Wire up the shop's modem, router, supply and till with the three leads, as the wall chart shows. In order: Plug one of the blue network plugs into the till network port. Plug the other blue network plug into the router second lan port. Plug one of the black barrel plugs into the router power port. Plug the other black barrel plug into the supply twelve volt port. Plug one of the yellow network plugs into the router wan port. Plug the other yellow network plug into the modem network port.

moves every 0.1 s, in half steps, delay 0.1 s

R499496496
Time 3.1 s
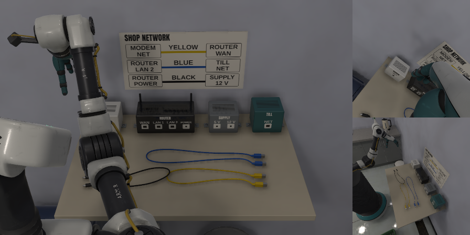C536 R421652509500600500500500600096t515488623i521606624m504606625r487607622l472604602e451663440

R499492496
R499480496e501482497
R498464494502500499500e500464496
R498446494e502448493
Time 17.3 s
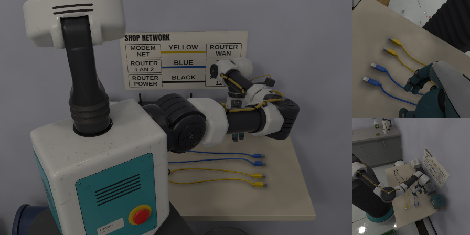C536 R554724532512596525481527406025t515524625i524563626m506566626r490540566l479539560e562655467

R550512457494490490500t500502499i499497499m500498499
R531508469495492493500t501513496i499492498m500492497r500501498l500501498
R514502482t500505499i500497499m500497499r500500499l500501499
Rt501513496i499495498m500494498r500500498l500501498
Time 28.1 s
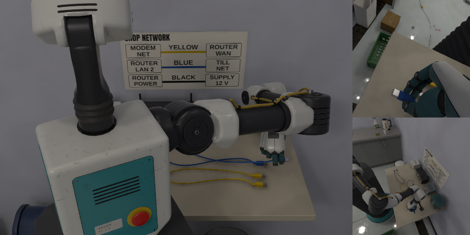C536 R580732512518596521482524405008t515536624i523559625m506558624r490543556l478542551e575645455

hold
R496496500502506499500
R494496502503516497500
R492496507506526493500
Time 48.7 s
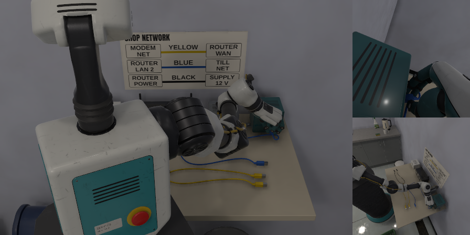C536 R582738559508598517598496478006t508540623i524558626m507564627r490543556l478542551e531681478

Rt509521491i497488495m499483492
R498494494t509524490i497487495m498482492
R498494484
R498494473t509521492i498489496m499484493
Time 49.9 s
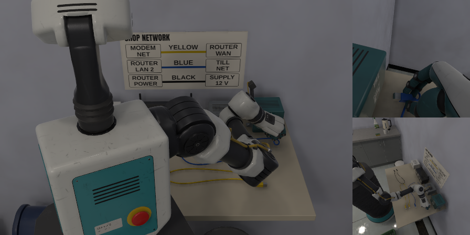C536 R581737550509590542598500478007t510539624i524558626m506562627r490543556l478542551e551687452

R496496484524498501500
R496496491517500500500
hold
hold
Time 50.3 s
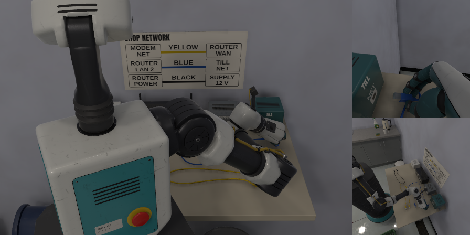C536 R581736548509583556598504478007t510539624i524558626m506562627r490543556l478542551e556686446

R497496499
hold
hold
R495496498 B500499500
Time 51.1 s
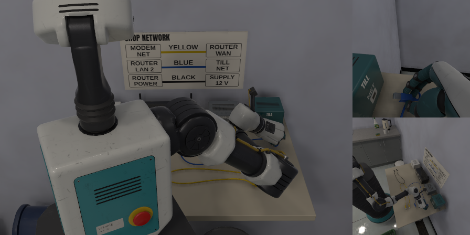C536 R580736547509583555598504478007t510539624i524559626m506562627r490543556l478542551e557686446

R474498495 B496487501
R473498496 B496486501
R468496495 B496485500
R466494494 B496484500
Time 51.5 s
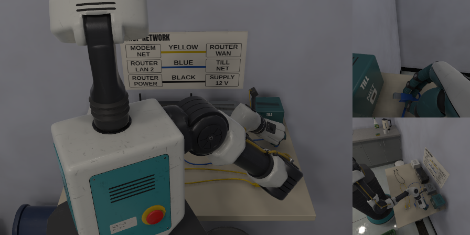C536 R581736548509583555598504478007t510539624i524559626m506562627r490543556l478542551e561689446

R468496495 B495485501
R473498496 B496487501
R476496494 B497488501
R477496496 B497490500
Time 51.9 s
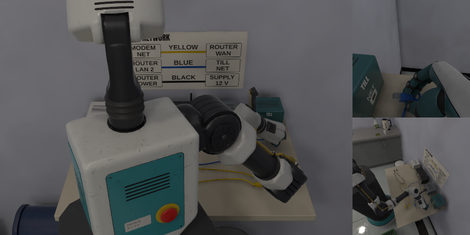C536 R581736548509583555598504479007t510539624i524559626m506562627r490543556l478542551e564692447

R482496498 B497492500
R489498498 B498495500
hold
hold
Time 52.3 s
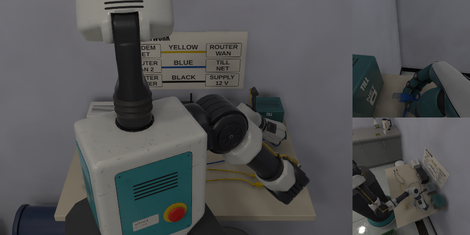C536 R581736548509583555598504479007t510539624i524559626m506562627r490543556l478542551e565693447

R497496499
hold
hold
hold
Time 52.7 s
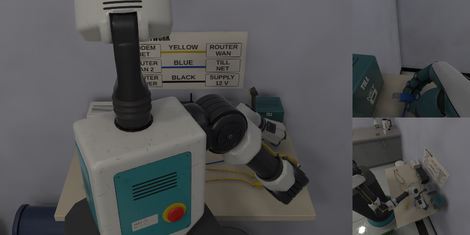C536 R581736547509583555598504479007t510539624i524559626m506562627r490543556l478542551e565693447

R499498503494502500500
R498496507487502501500
R497498514478504500500
R498498518474504499500
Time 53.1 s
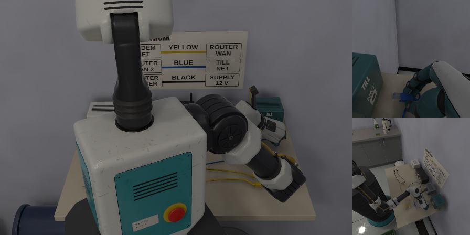C536 R581737549509587548597502477007t510539624i524559626m506562627r490543556l478542551e561693451

R498500522468506502500t507519493i498489496m499487494
R499500524467506502500t507518493i498490496
R498500522468506502500
R498498518472504500500t506518494
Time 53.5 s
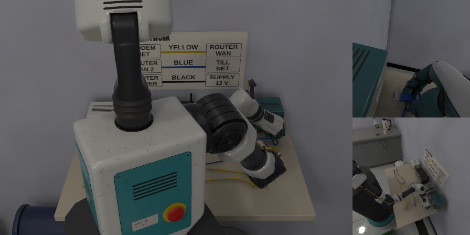C536 R581738553509596528596498473007t511538624i524558626m505561626r490543556l478542551e551692465

R499498513477504501500
R499498509483502500500
R499496503491502499500
R499496498
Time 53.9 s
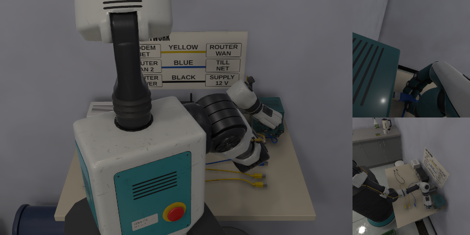C536 R581738555509598515596495472007t511538624i524558625m505561626r490543556l478542551e544690473

hold
hold
R498494505500498500500
R496494512
R496494517501496502500
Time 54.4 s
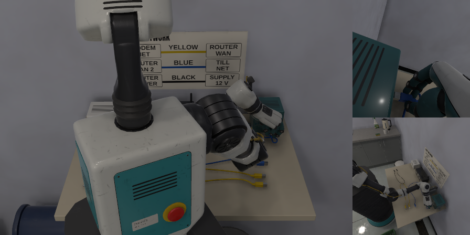C536 R581738555510598515596495472007t511538624i524558625m505561626r490543556l478542551e543689475

R497496514
R499496509
R499494509500500500500
R498496507
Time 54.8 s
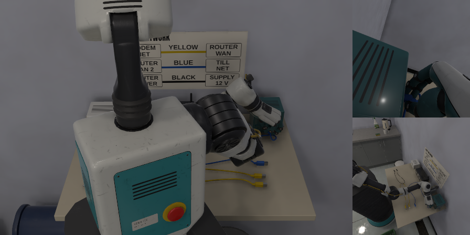C536 R581738559509599515596496474007t511537624i524558625m505561626r490543556l478542551e541687478

R497494508
Rt507521492i498489496m500487495
Rt507524491i498488496m500486494
Rt507526489i497487495m500485493
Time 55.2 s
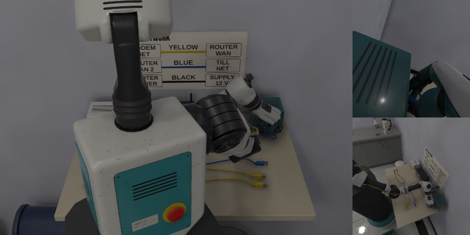C536 R581738559509599514596495473007t511538624i525558626m505560626r490543556l478542551e540686479

hold
Ri497486495
R497496503
R495496508
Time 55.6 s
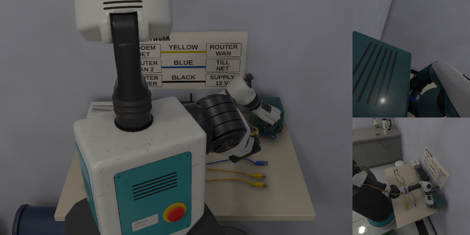C536 R581738559509599514596495473006t511538624i525558626m505560626r490543556l478542551e540686479

R494494511
R494494513
R493496516
R492496518
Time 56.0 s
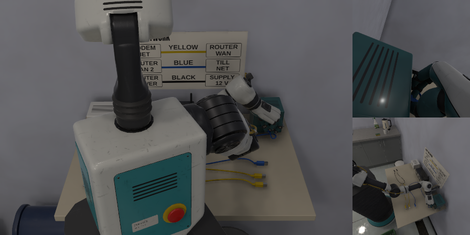C536 R581738560509599514596495473006t510538624i525558626m505561626r490543556l478542551e538685481

R491496521
R491496521
R489496521
R488496524
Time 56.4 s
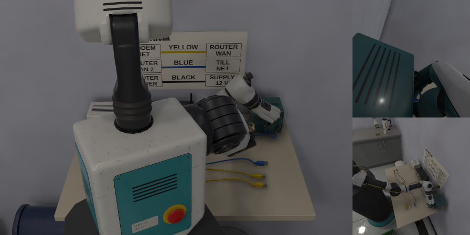C536 R581738562509599513596495473006t510539624i525558626m505561626r490543556l478542551e536683483

hold
R490496519
hold
hold
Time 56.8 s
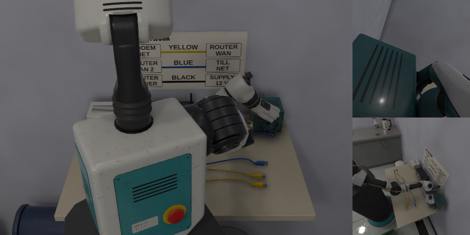C536 R581738562509599513596494472006t509539624i525559626m505562626r490543556l478542551e536682484

R493498509
R494498502
R496498495
R496498491
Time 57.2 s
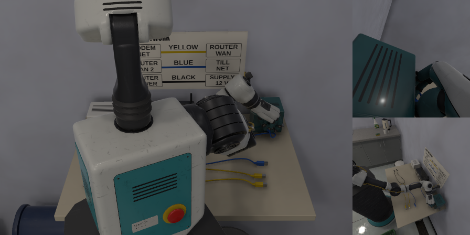C536 R581738561509599514596495473006t511539624i525559626m505561626r490543556l478542551e538684482

hold
hold
R498496494
hold
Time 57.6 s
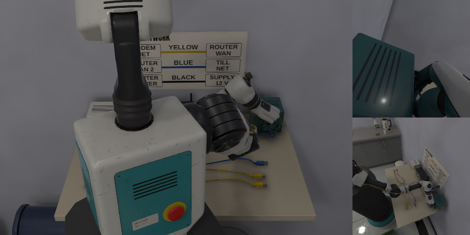C536 R581738561509599515596495474006t512538624i525559626m505560626r490543556l478542551e539686480

hold
Rt506523491i497488495m500487494r500500501l500500501
R499496496t504509496i498496497m500495497r500499504l500500503
Rt503493500i499506499m501505499r500498508l501498506
R499492496t503488500i500509499m500508499r500499505l501498507
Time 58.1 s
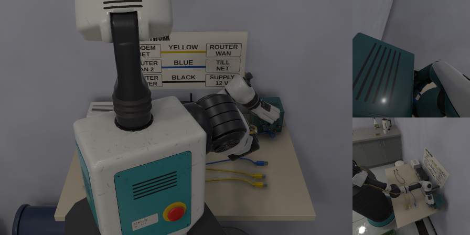C536 R581738561509599515596496474010t513537624i524561625m506562625r490541560l478541554e539686480

R499482492t503487501i500509500m500508500
R501472487t501492500i499505500r500500502l500499503
R501464480t500497500m500501500
R500458472r500500502
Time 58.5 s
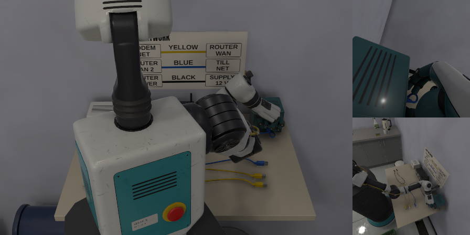C536 R581733558509599515596495474029t515525624i523569625m506569625r490541564l478539559e542687477

R498456467r500500502
R499458464t500501500
R497474475r500499501
R498488490
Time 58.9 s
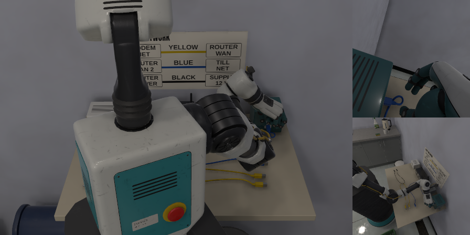C536 R581727553509598515596496474029t515525624i523569625m506569625r490540566l478539560e549688471

hold
hold
hold
R499494496496494501500t500504500i500496500m500495500
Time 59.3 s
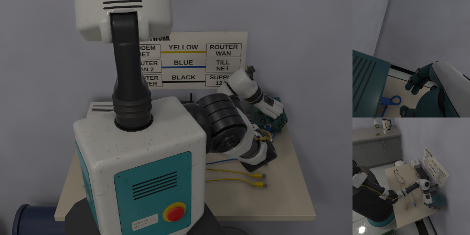C536 R581727553508599514596496474028t515526624i523569625m506569625r490540566l478539560e549688472

R500494496492486501500i500491500
R504492494488476503500t499504500i500497500m500495500
R503492492486468503500t499504500i500496500m500495500
R503490490481460505500t500504500i500498500
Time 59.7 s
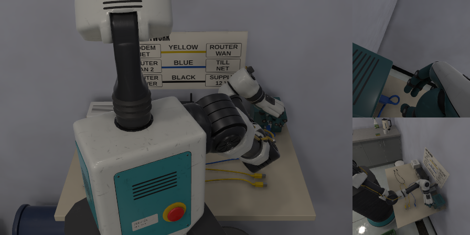C536 R581726552505600508599496489018t515530624i523563625m506562625r490540566l478539560e553688470

R503490490476452505500t500502500i500499500m500499500
R505488492474444506500t501510497i499495499m500495498r500501498l501501498
R505488490472440506500t500504499i500499500m500498499r499500500l501500500
R503490490472438506500t501508497i500496499m500496498r500500498l500500498
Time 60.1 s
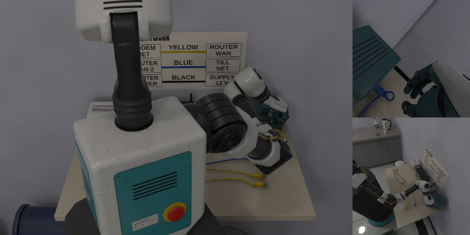C536 R582725550501600491597501526006t516538623i523559625m506558624r490540565l479539559e560685466

R501492491471438507500t500495501i501502500m500502501r500500501l500500501
R501494491472438506500t499495502i501501501
R503494490472438506500i500502501
R502496489472438506500
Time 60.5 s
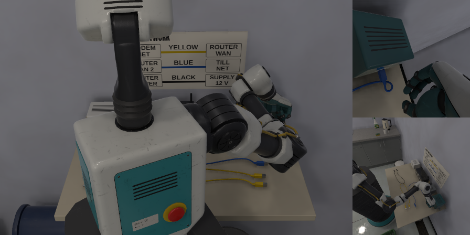C536 R583724547506595471572516567012t515533624i524560625m506560625r490540566l479539559e568681464

R502498489475438508500
R500500489475436508500
R502502489475436508500
R501504487477438507500
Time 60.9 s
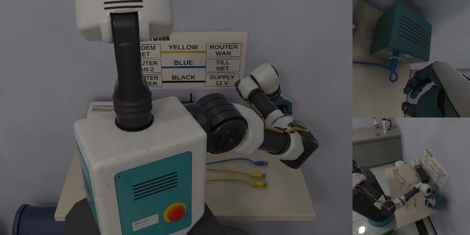C536 R584724545516590460541531586012t515533625i523560625m506560625r490540566l479539559e573676463

R500504485477438507500
R500502485477436507500
R500504485478436509500
R502504482480436510500
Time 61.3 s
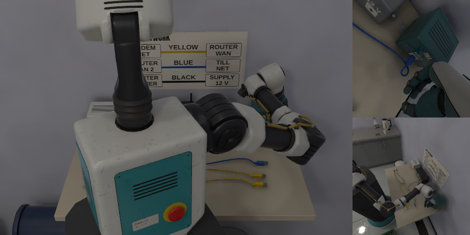C536 R585726542532584456494548587012t515533625i523560625m506560625r490540566l479539559e576672462

R503504480480436510500
R505502479480436510500
R502504478480434510500
R504504477482436509500
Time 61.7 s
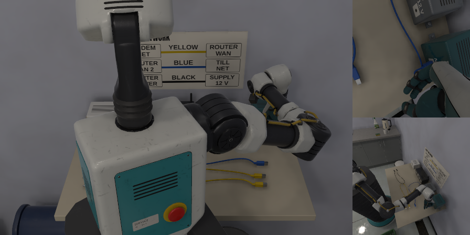C536 R586727539544581461458557571012t515533625i523560625m506560625r490540566l479539559e579669462

R503504475482436509500
R505504474483436511500
R507502474483434511500
R508502471484434513500
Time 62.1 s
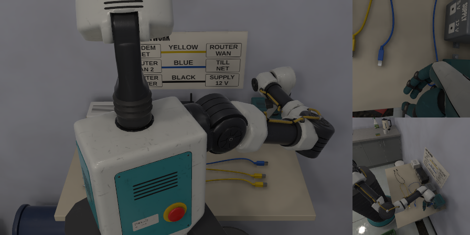C536 R588729534553581474429559538012t515533625i523560625m506560625r490540566l479539559e581666461

R508502471484434513500
R508502471484436513500
R508502471484436513500
R510502470484436515500
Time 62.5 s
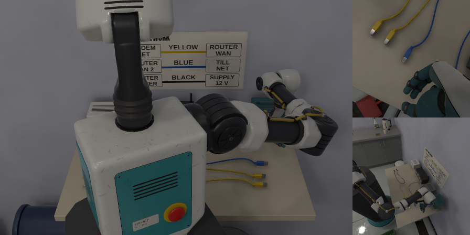C536 R590730529554583490416554494012t515533625i523560625m506560625r490540566l479539559e582664461

R512502470486436514500
R511502468487436516500
R513500467487434516500
R515500468487434516500
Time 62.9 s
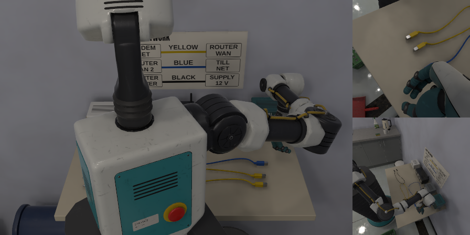C536 R593731524546589505423542452012t515533625i523560625m506560625r490540566l479539559e584662460

R515502466487436516500
R514502469489440515500
R514500471491444514500
R511498474492454512500
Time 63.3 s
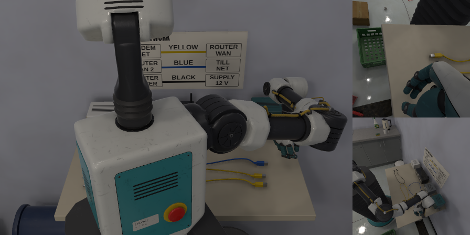C536 R595733519531594515447530420012t515533625i523560625m506560625r490540566l479539559e587658458

R511498479494462511500
R507498484495472508500
R504498488496480506500
hold
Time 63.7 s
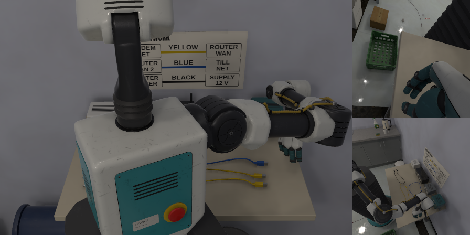C536 R597733516522596517464524410012t515533625i523560625m506560625r490540566l479539559e588655457

hold
hold
B498502505
B491506518
B480512536
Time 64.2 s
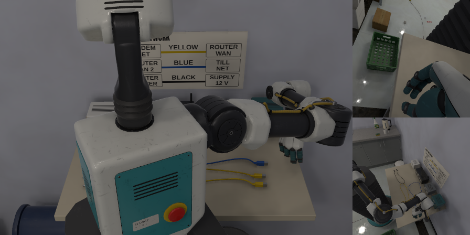C536 R596734516521596517466524409012t515533625i523560625m506560625r490540566l479539559e587655458

B471518552
B467521562
B466521563
B469519557
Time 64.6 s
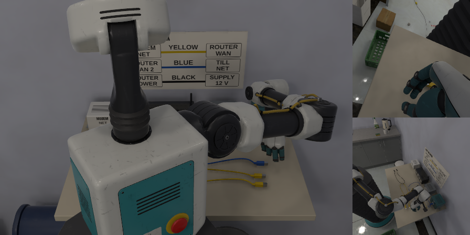C536 R576733519519596520480524405012t515533625i523560625m506560625r490540566l479539559e575654460

B477515543
B488508525
hold
hold
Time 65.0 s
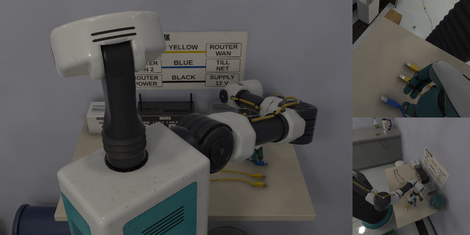C536 R562733519516596522490524403012t515533625i523560625m506560625r490540566l479539559e568656460

hold
hold
hold
hold
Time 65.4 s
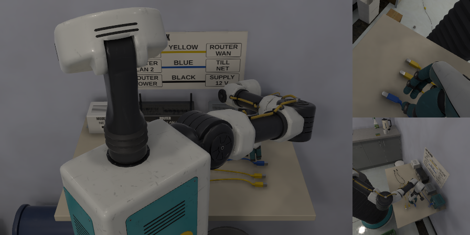C536 R562734520516596522490524403012t515533625i523560625m506560625r490540566l479539559e569655461

hold
hold
hold
hold
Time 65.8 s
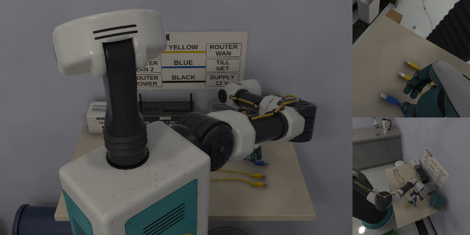C536 R562733519516596522490524403012t515533625i523560625m506560625r490540566l479539559e569655461

R505510496
R511524496500498500500
R515534494
R514530497502498499500
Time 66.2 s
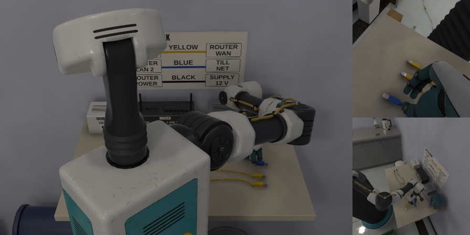C536 R564738519516596522491523403012t515533625i523560625m506560625r490540566l479539559e567660459

R507516497502498499500
hold
R499496496
hold
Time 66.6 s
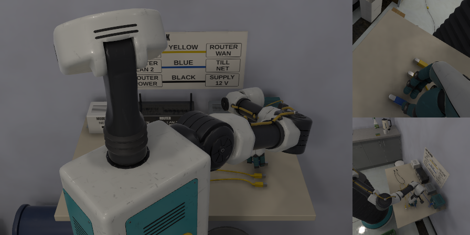C536 R565740519516596523491524403012t515533625i523560625m506560625r490540566l479539559e566663459

hold
R497502497
R499510496
R499514498
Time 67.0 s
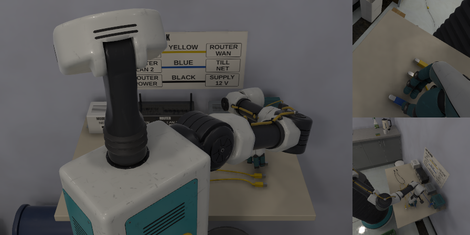C536 R565741519516596523491524403012t515533625i523560625m506560625r490540566l479539559e566664458

R499510503
R498508505
R500506504
R500502506
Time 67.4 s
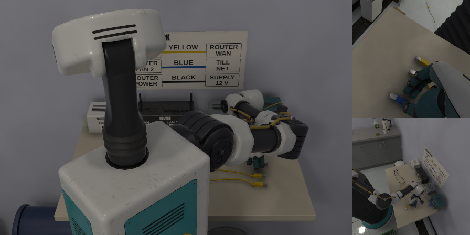C536 R566743520516596523492525403010t515535624i523560625m506560625r490540566l479539559e563667459

R500502506t500497501
R500504504
R499502503
R497500503
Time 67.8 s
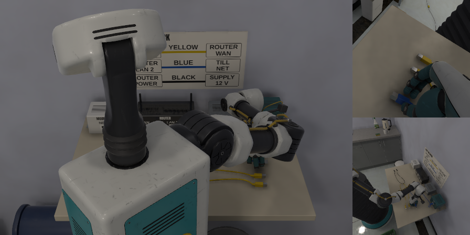C536 R566743522516596523492524403014t515531625i523560625m506560625r490540566l479539559e561669460

R497500503t500502499
R497502503t500502499
R500504504t500502499m500501501
R500504504
